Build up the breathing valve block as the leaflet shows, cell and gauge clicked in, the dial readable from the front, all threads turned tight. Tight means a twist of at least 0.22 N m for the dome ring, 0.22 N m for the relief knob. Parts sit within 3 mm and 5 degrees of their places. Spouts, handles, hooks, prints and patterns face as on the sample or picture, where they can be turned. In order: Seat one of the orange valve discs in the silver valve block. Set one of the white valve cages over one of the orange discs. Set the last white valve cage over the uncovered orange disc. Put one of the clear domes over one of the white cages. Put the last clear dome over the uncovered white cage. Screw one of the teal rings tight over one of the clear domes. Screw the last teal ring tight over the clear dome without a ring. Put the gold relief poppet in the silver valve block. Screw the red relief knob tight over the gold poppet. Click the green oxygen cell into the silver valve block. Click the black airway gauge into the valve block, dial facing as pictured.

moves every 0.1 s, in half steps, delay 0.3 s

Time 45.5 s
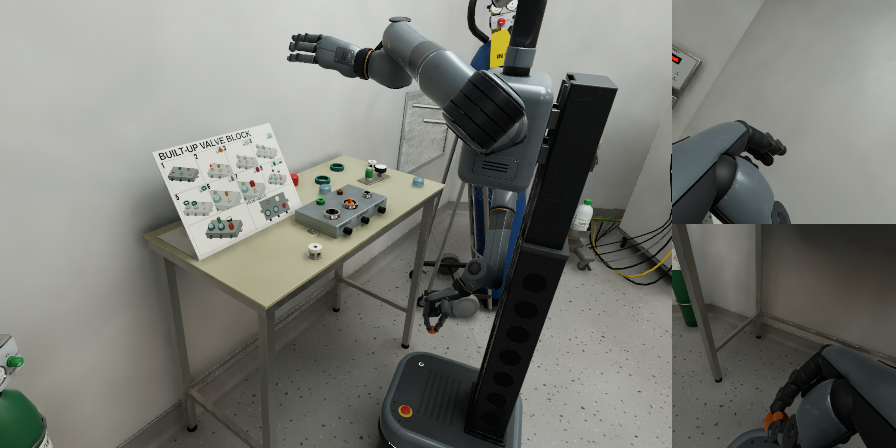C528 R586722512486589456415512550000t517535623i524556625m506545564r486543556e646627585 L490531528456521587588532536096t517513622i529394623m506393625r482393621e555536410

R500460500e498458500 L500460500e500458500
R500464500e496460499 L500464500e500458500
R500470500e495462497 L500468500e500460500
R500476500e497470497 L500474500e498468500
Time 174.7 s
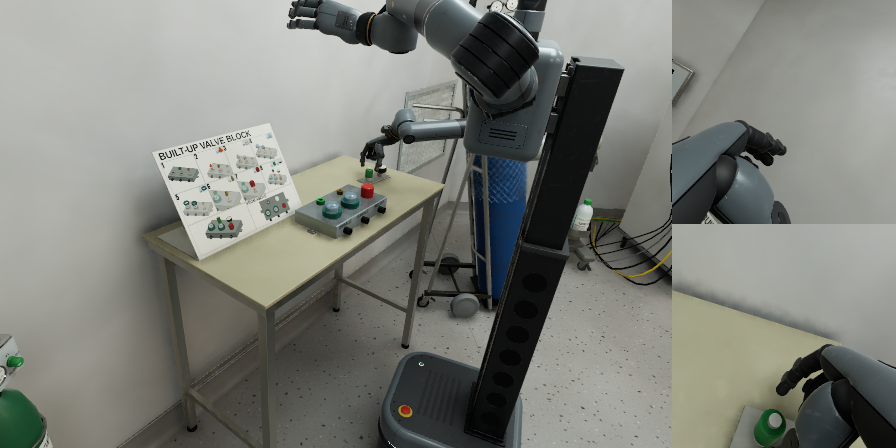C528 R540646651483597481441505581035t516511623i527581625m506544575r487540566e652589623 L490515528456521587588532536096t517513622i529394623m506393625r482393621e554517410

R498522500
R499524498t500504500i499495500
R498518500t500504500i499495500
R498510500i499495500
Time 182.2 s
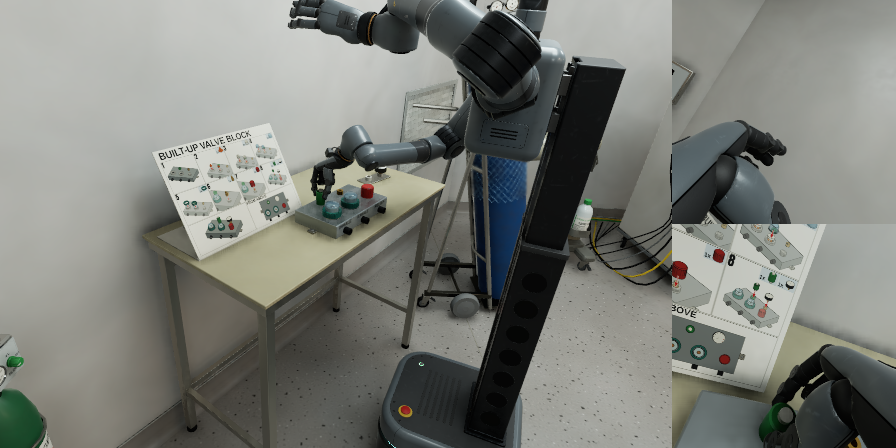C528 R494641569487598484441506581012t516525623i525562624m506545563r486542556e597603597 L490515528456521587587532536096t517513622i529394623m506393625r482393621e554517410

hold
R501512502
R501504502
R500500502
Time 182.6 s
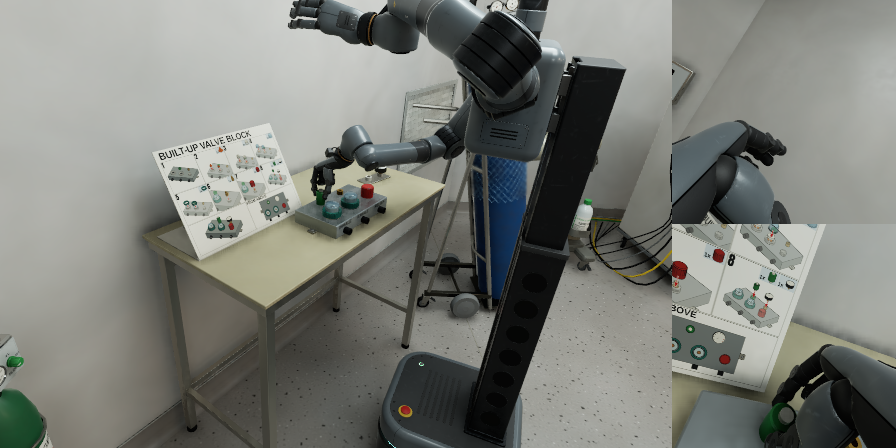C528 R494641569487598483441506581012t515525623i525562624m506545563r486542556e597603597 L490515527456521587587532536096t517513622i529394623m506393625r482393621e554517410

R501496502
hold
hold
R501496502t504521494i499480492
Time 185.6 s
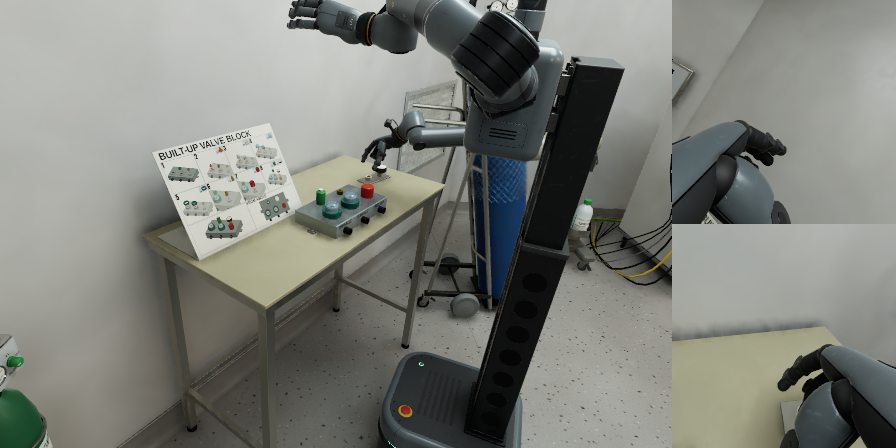C528 R540638636455587480470507595046t516504623i527588625m506543575r487541566e658592614 L490515528456521587588532536096t517513622i529394623m506393625r482393621e554517410

R549524576496512509500e522486493
R537528560499508506500e511494498
R520530544e500500502
R506526524e492508500
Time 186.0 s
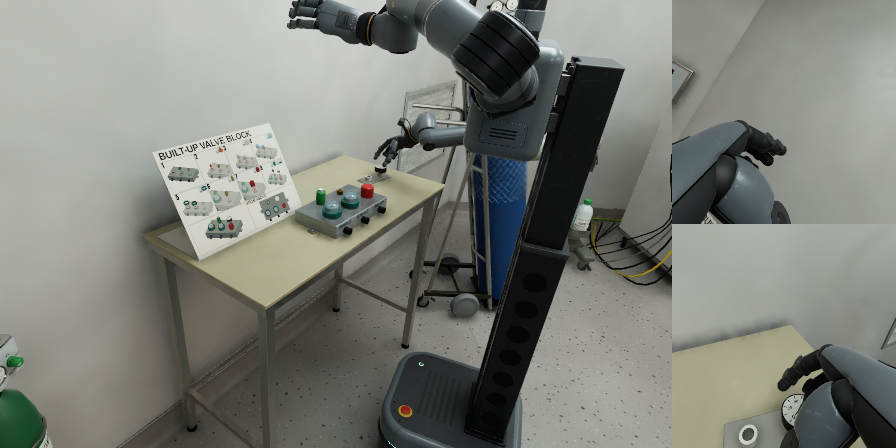C528 R552642655446582481480509598046t516504623i527588625m506543575r487541566e667587612 L490515528456521587588532536096t517513622i529394623m506393625r482393621e554517410

R498520508
R496512499
hold
hold
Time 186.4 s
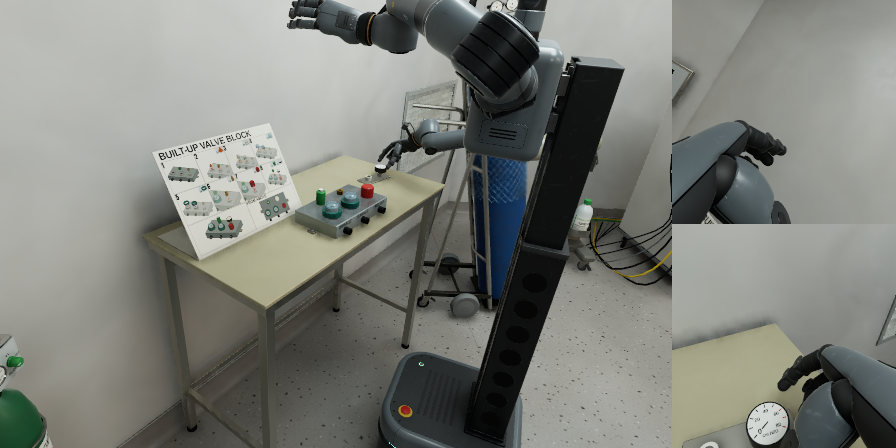C528 R556648663444581482482509598046t516504623i527588625m506543575r487541566e668586612 L490515528456521587588532536096t517513622i529394623m506393625r482393621e554517410

R500500500
R500502500t501503500i500497500
R494508499t500505500i499495500
R490516498t500505500
R490518498t500504500i500495500
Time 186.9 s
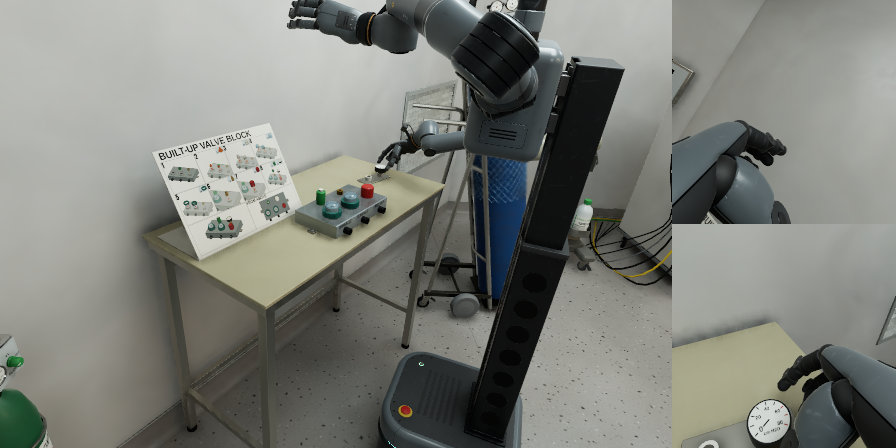C528 R555649663444581483482509598046t517504623i527588625m506543575r487541566e667587611 L490515528456521587587532536096t517513622i529394623m506393625r482393621e554517410

R490514498t500504500i499495500
R494508499i499495500
Rt500503500i500495500
Rt500503500i500495500
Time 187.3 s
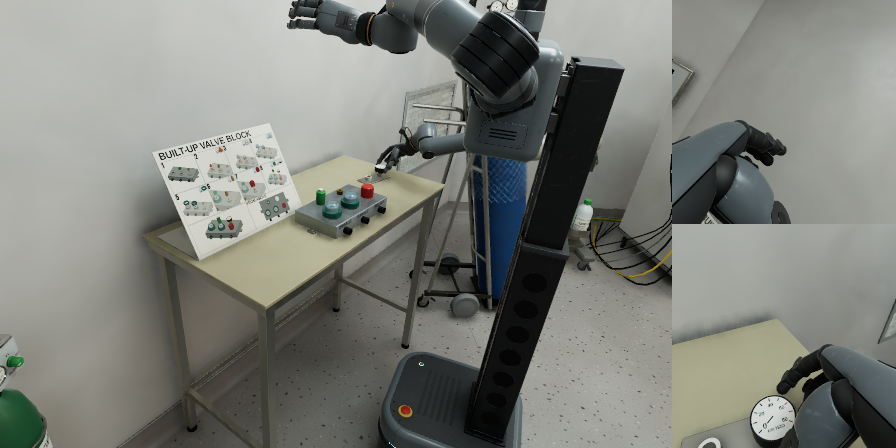C528 R554651663444581482482509598038t517509623i527583625m506543575r487541566e665589611 L490515528456521587588532536096t517513622i529394623m506393625r482393621e554517410

Rt500503500i500495500
Rt500504500i500495500
Rt500504500i500498500
Ri500496499
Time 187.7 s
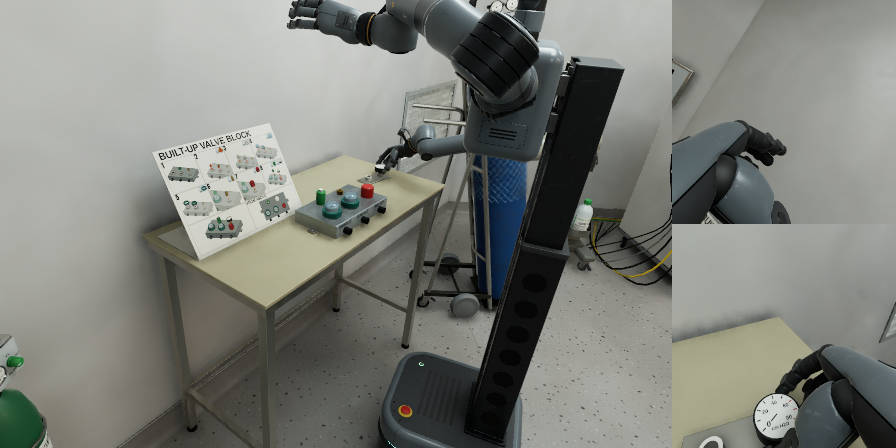C528 R553652662444581482482509598032t517512623i526577625m506543575r487541566e664590610 L490515528456521587588532536096t517513622i529394623m506393625r482393621e554517410

R500500500t501514498i499485496m500500497r500500498
Rt502525495i498475492r500500497
Rt503529494i498473492m500500497
Rt504529493i498472491m500500497r500500497
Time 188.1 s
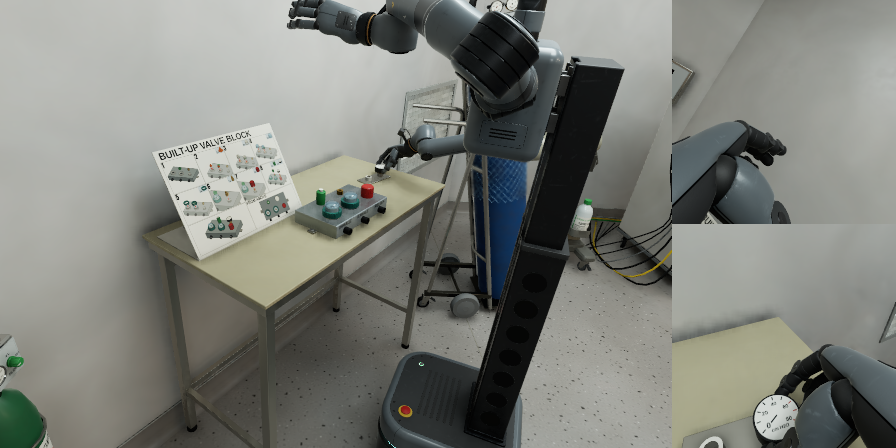C528 R553652662444581482482509598028t517514623i526574625m506543575r487541566e664590610 L490515528456521587588532536096t517513622i529394623m506393625r482393621e554517410

Rm500500497r500500497
R500498500t505529493m500500497
R500490500m500500497r500500497
R500476500
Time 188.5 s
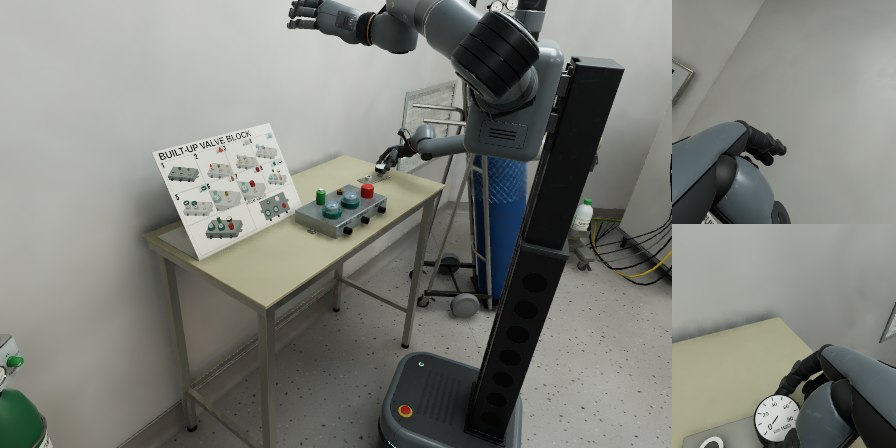C528 R553652662444581482482509598026t515516623i526572624m506544571r487541563e664590610 L490515528456521587588532536096t517513622i529394623m506393625r482393621e554517410

R498464493t507528494m500500497r500501497
R490456481
R475458457m500500497r500501498e500496502
R462464437498498500500
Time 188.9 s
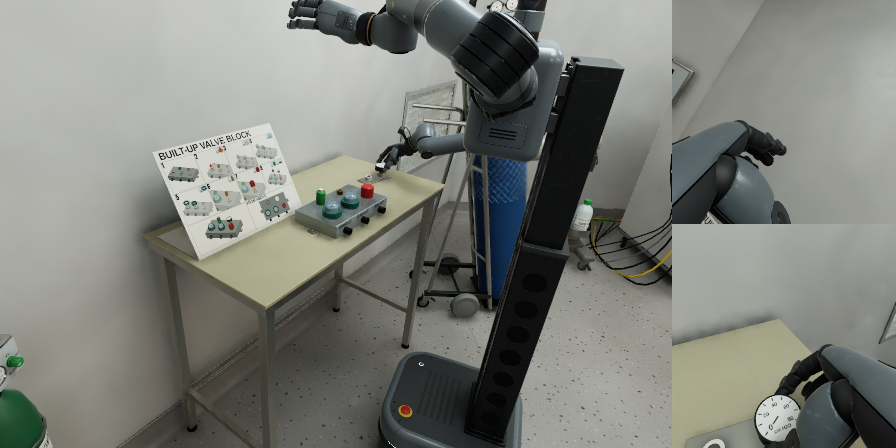C528 R553649662444581483482509598025t514516623i526572625m506544568r487541559e666589611 L490515528456521587588532536096t517513622i529394623m506393625r482393621e554517410

R453472423
R450478418498498500500t506529493m500501499r500501499
R449480415498496500500e468530488
R449484415e463528491
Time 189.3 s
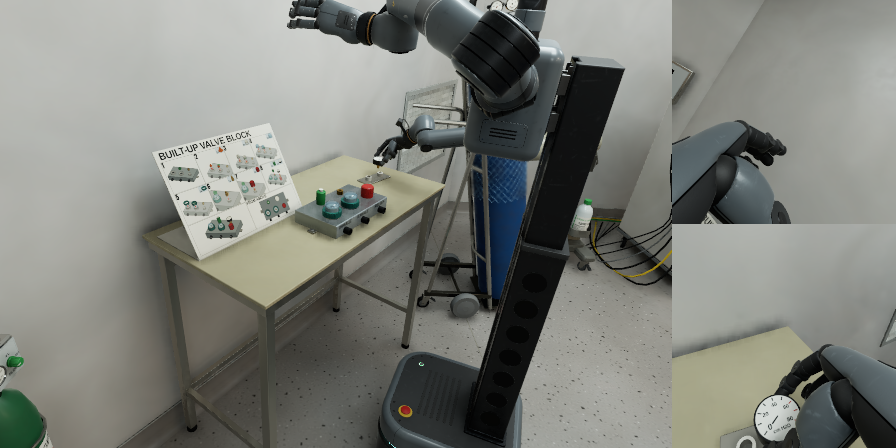C528 R547640652444581482482510598026t515516623i526572625m506544564r487542557e664591610 L490515528456521587587532536096t517513622i529394623m506393625r482393621e554517410

R449486415500496500500e458530486
R449488415499496498500e455530483
R449486415499496498500e451530482
R449486415498496500500e447530481
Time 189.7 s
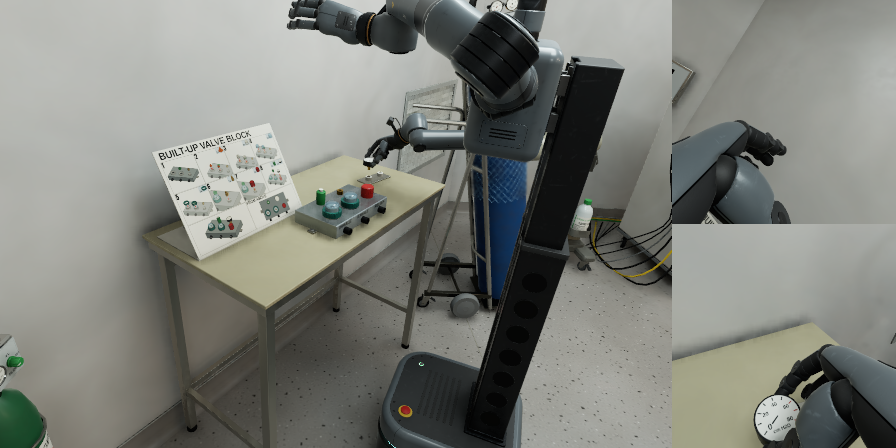C528 R536636633445581480480510597026t515516623i526572625m506545564r486543556e656597607 L490515528456521587588532536096t517513622i529394623m506393625r482393621e554517410

R449490415e446528479
R450492416498496500500e442524478
R452494418e442522476
R454500425498498500500e445518474
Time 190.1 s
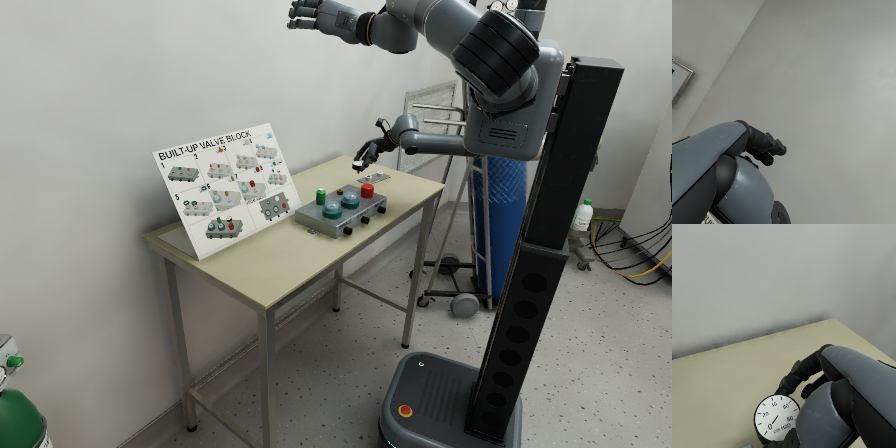C528 R525633614446582478477511597026t515516623i526572625m506545564r486543556e645604602 L490515528456521587588532536096t517513622i529394623m506393625r482393621e554517410

R462508437t507529493e454514477
R473516452500498500500
R484518471
R493516488
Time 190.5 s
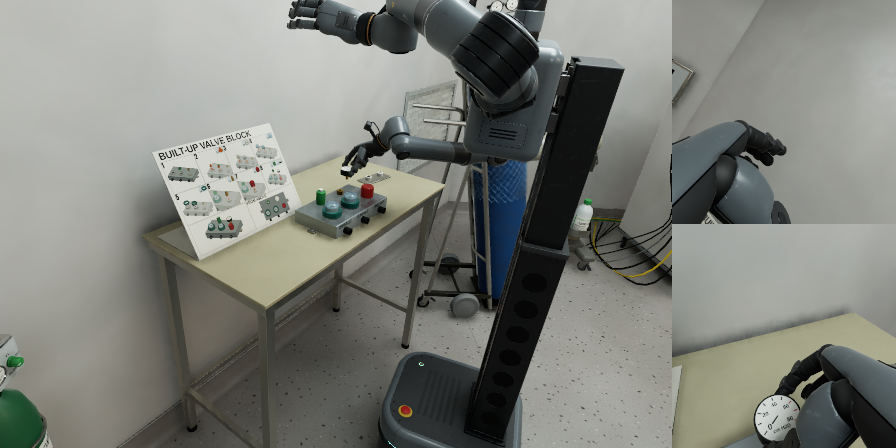C528 R515633598447582476476512596026t515516623i526572625m506545564r486543556e635607598 L490515528456521587587532536096t517513622i529394623m506393625r482393621e554517410

R499510496
hold
hold
hold
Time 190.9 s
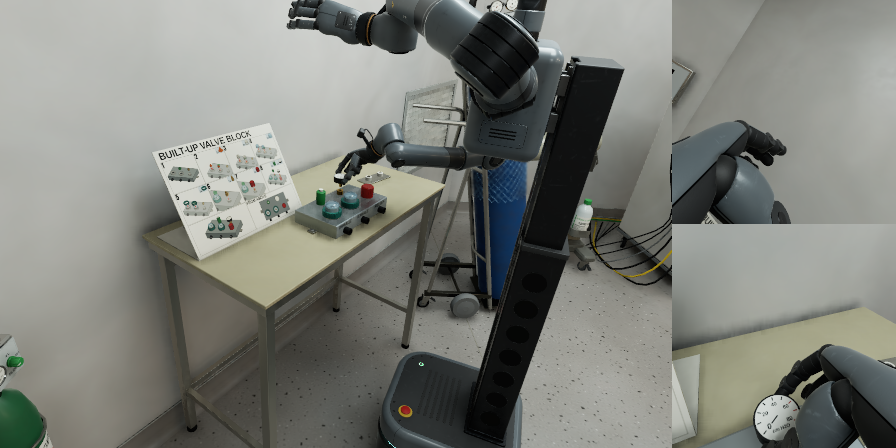C528 R511636591448582476475512596026t516516623i526572625m506545564r486543556e631609595 L490515528456521587588532536096t517513622i529394623m506393625r482393621e554517410

R500504502
R500508502
R501508502501498502500
R501508502
R502512500500500500500
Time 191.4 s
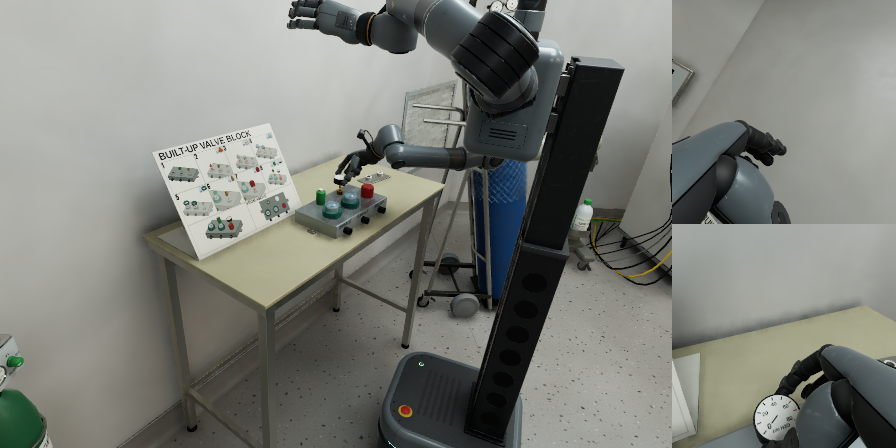C528 R511637591448582476475512596026t516516623i526572625m506545564r486543556e631609594 L490515528456521587588532536096t517513622i529394623m506393625r482393621e554517410

R500516500
R500514500
R500510500
R500506500
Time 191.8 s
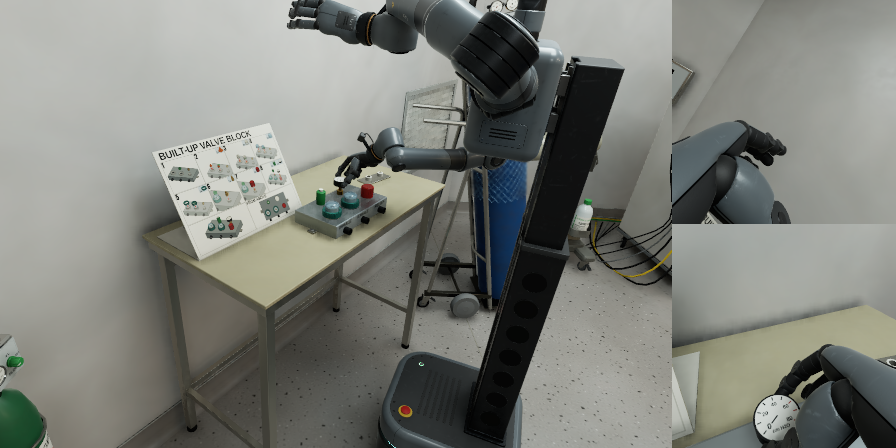C528 R511639591447581476474512596026t516516623i526572625m506545564r486543556e632609595 L490515528456521587588532536096t517513622i529394623m506393625r482393621e554517410

hold
hold
R500504500
R500510500
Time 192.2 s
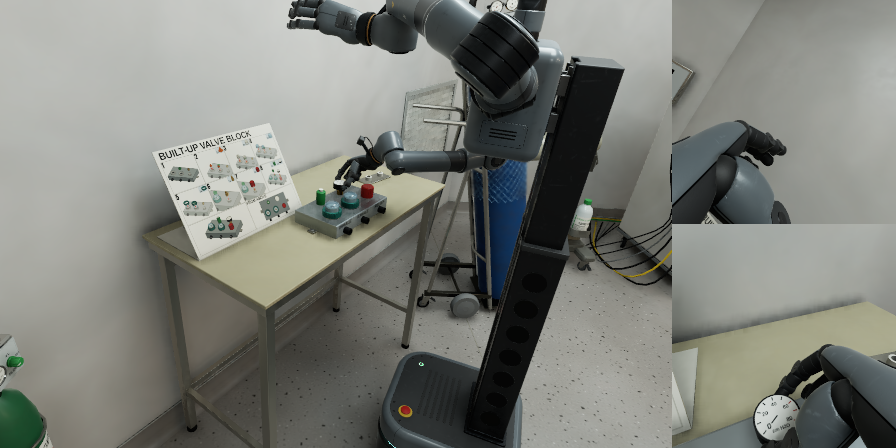C528 R511642591447581476474512596026t516516623i526572625m506545564r486543556e632609594 L490515528456521587588532536096t517513622i529394623m506393625r482393621e554517410

R502514500
R502518500
R500520502
R500522502
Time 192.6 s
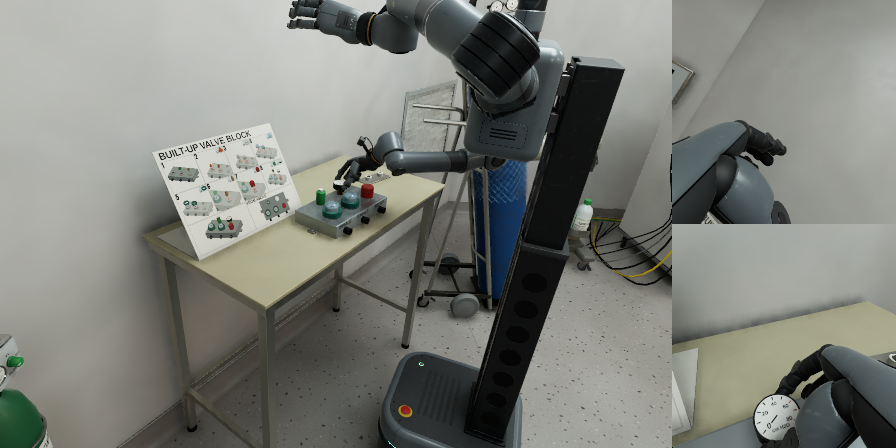C528 R511642591446581476474511596026t517516623i526572624m506545564r486543556e632609594 L490515528456521587587532536096t517513622i529394623m506393625r482393621e554517410

hold
hold
R500522500t504535490i497468488
R500524500t505543485i497460482
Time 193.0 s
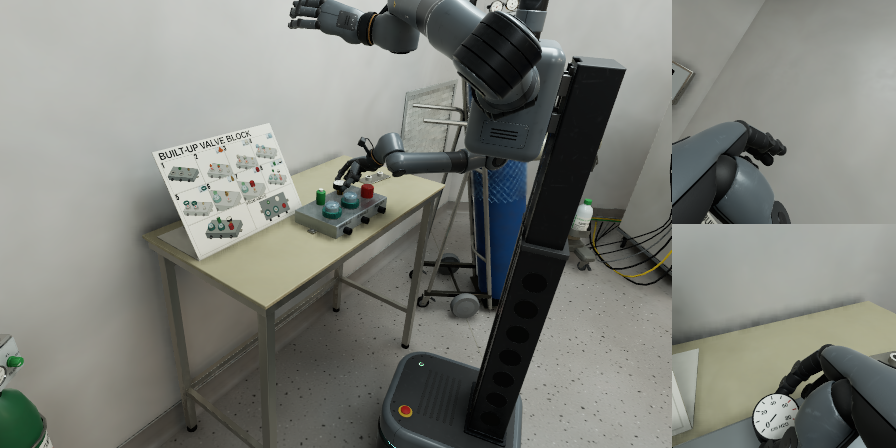C528 R511642591446581476474511596027t519516623i526572624m506545564r486543556e632609594 L490515527456521587587532536096t517513622i529394623m506393625r482393621e554517410

R500526500t503544484i497459481
R500530502
R500534502
R501536502
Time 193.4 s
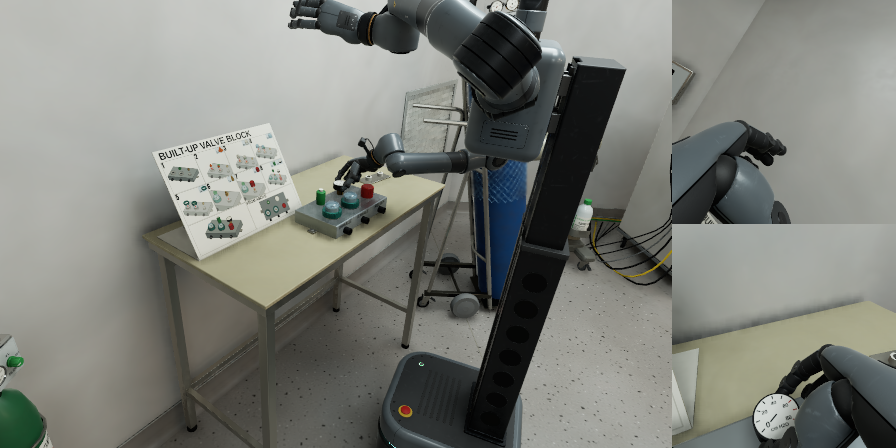C528 R511643591446580476474511596026t518516623i526572624m506545564r486543556e632609594 L490515527456521587587532536096t517513622i529394623m506393625r482393621e554517410

hold
hold
R501522502t503540487i497462484e497498505
R501508502t503537489i497465486
R500500502t502534491i497467488
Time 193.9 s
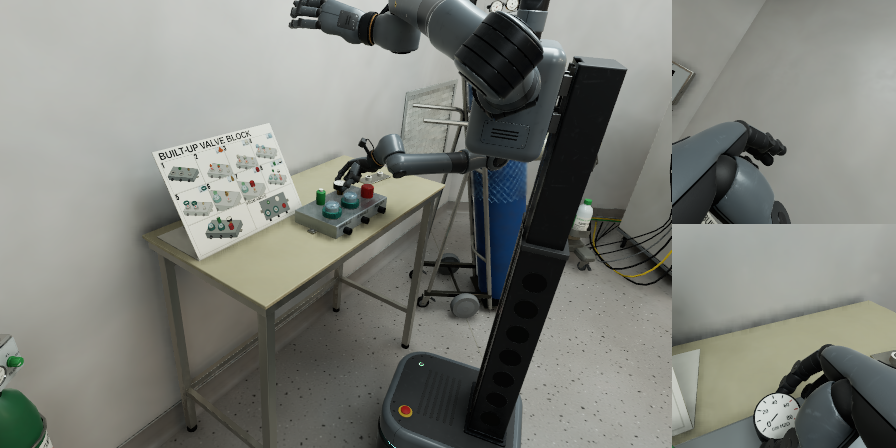C528 R511643591445580476474511596026t518517623i526572624m506545564r486543556e632609594 L491515527456521587587532536096t517513622i529394623m506393625r482393621e554517410

R501494502t503533491i497469488
R501494502t504532492i498470490
Rt504531492
Ri498471490
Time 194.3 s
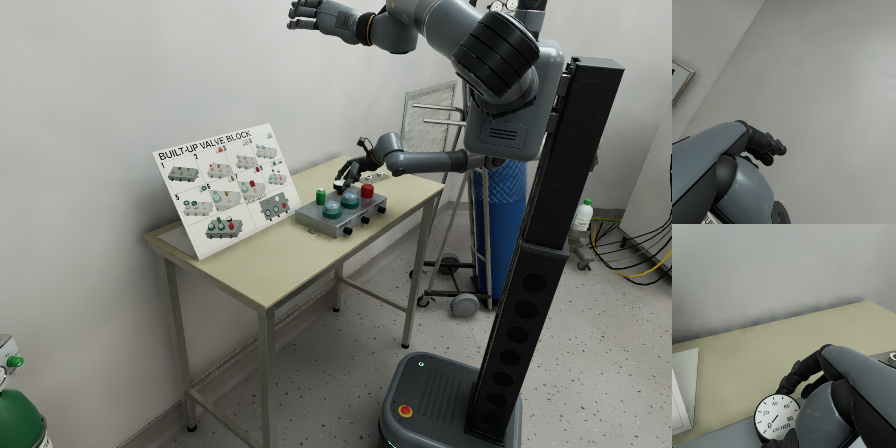C528 R511642591447581476474512596026t516516623i526572624m506545564r486543556e632609594 L489515528456521587588532536096t517513622i529394623m506393625r482393621e554517410

Rt505531493i498472490
Rt503523496i498478494
R502494500t501508499i499492498
Rt500499500i500501500
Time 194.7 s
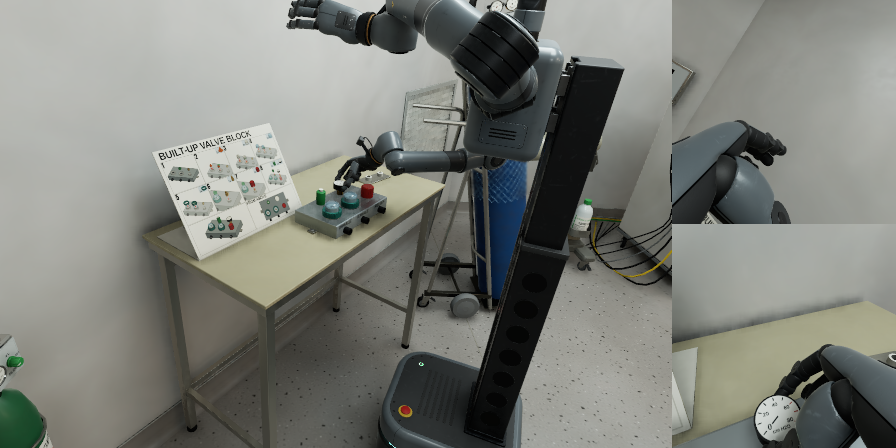C528 R511642591447582476475512596026t516516623i526572625m506545564r486543556e632609594 L489515528456521587588532536096t517513622i529394623m506393625r482393621e554517410

Ri500501500
Rt500499500i500502500
Rt500499500i500502500
R502498500t501496500i501505500m500500502r500499502
R503488503t501492500i501510500m500499506r500499505
R510474502t501489500i501515500m500500506r500497506
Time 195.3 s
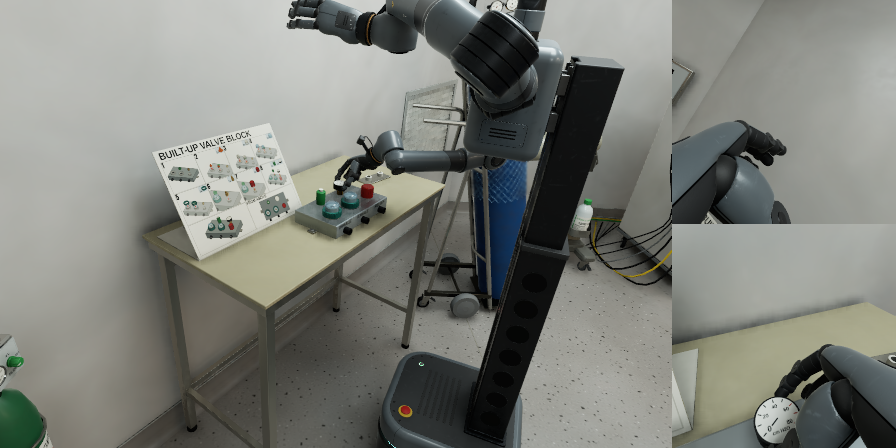C528 R511641591447581476474512596030t515513623i526574625m506545564r486543556e632609594 L490515528456521587588532536096t517513622i529394623m506393625r482393621e554517410

R524454502m500500506r500498506
R539436499m500500506r500499505e527496509
R560432490r500500504e544492507
R577438482t501500500e558488498
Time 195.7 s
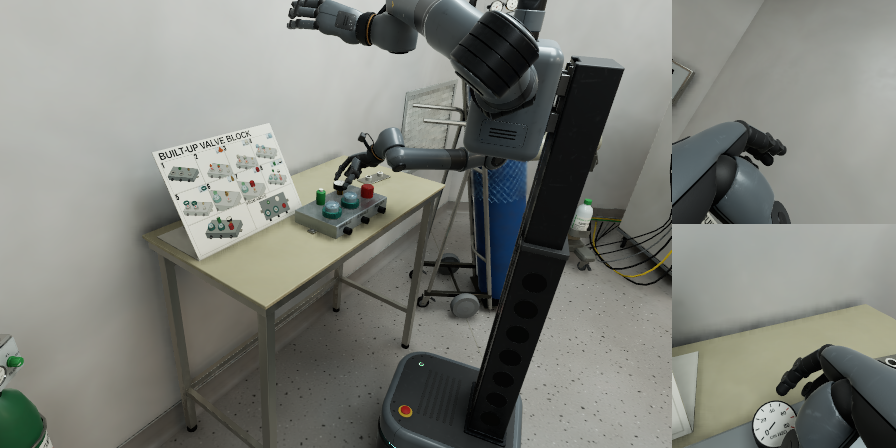C528 R512638591447581476474512596042t516506624i527584625m506544568r487541560e633608595 L489515528456521587588532536096t517513622i529394623m506393625r482393621e554517410

R581436481m500500501e561486494
R576436483
R561442488
R546452490
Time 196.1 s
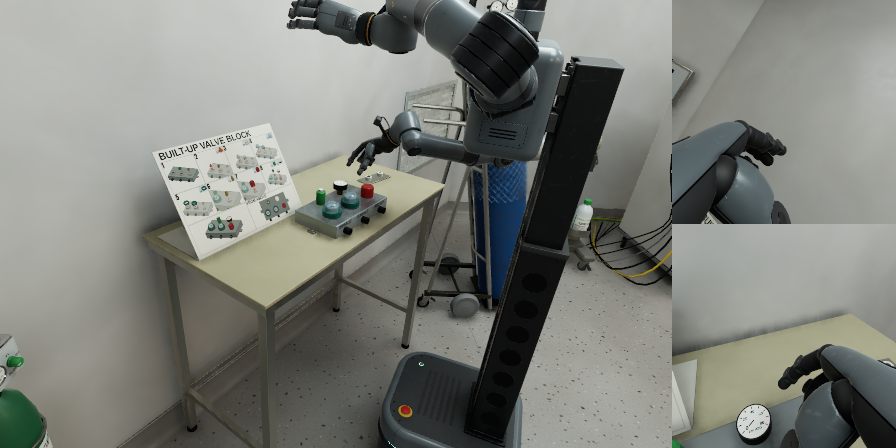C528 R524624590447581476474512596050t516501623i528591625m506544574r487540566e642607595 L490515528456521587588532536096t517513622i529394623m506393625r482393621e554517410

R530468495e518496486
R517480498e511500478
R509490498e504502483
R502498499e502500492
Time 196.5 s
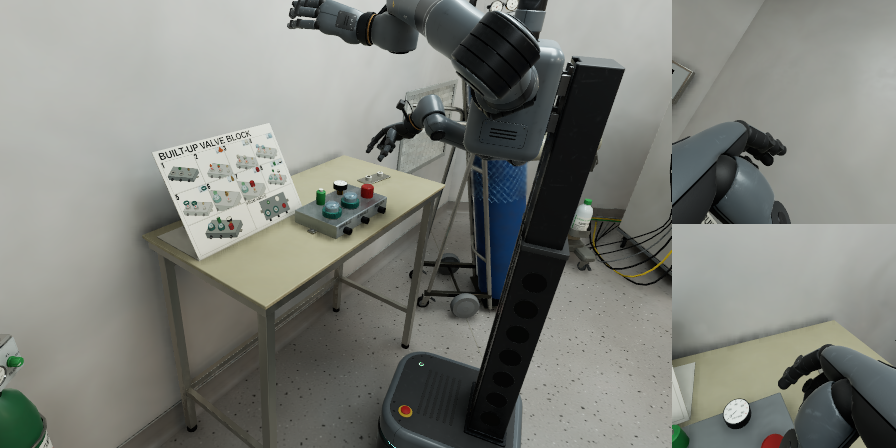C528 R539610587447581476475511596050t517501623i528591625m506544575r487540566e653604593 L490515528456521587588532536096t517513622i529394623m506393625r482393621e554517410

hold
hold
hold
hold
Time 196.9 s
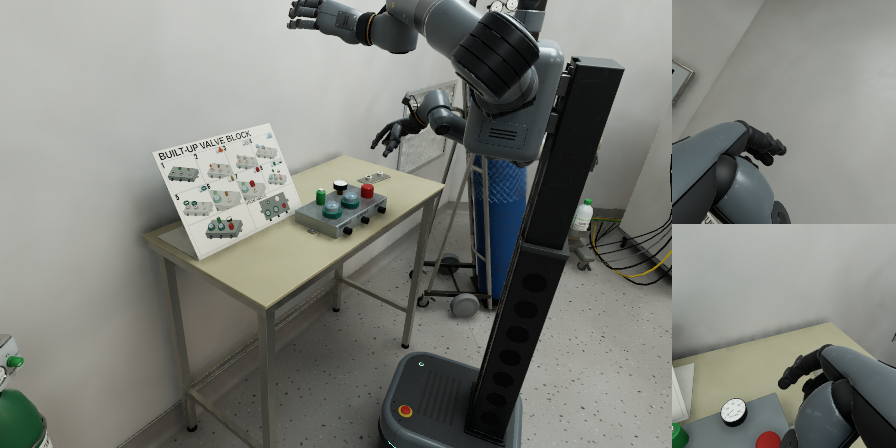C528 R541609587447581476475512596050t517501623i528591625m506544575r487540566e654604591 L490515528456521587587532536096t517513622i529394623m506393625r482393621e554517410

hold
R500500498
hold
hold
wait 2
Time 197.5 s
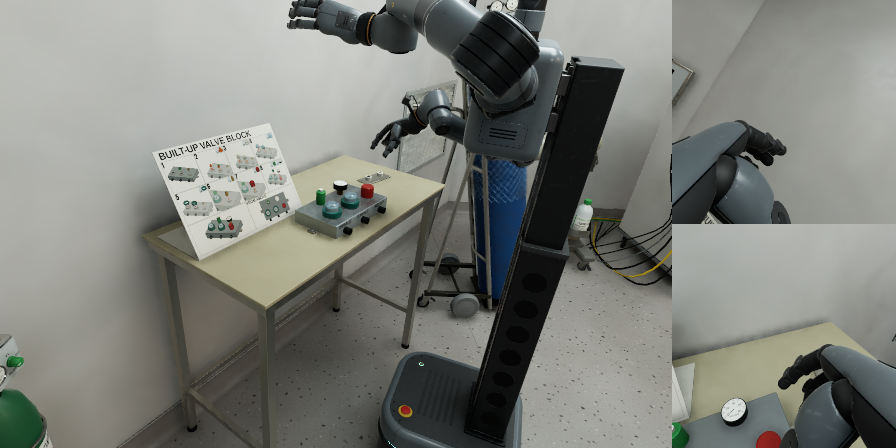C528 R541609587447581476475512596050t517501623i528591625m506544575r487540566e654604591 L490515528456521587588532536096t517513622i529394623m506393625r482393621e554517410

hold
hold
hold
hold
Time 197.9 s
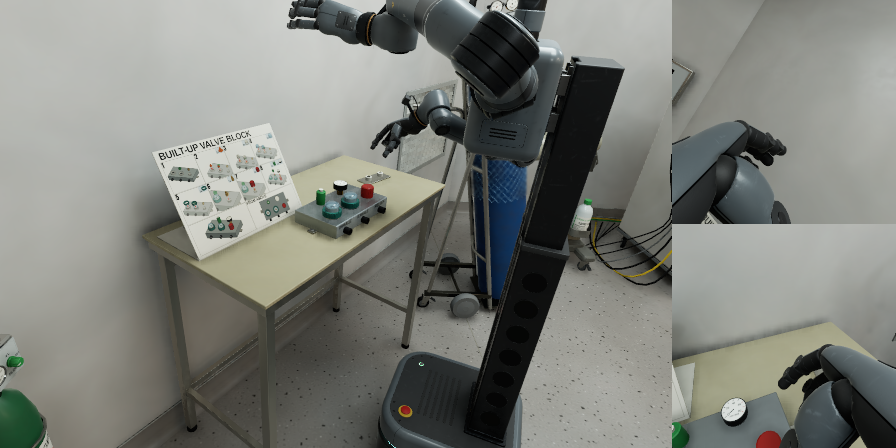C528 R541609587447581476475512596050t517501623i528591625m506544575r487540566e654604591 L490515528456521587588532536096t517513622i529394623m506393625r482393621e554517410

hold
hold
hold
hold
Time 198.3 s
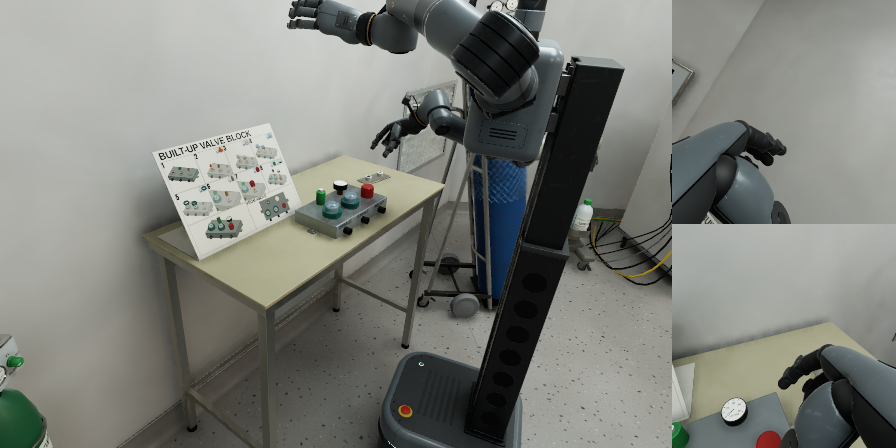C528 R541609587447581476475512596050t517501623i528591625m506544575r487540566e654604591 L490515528456521587588532536096t517513622i529394623m506393625r482393621e554517410

done
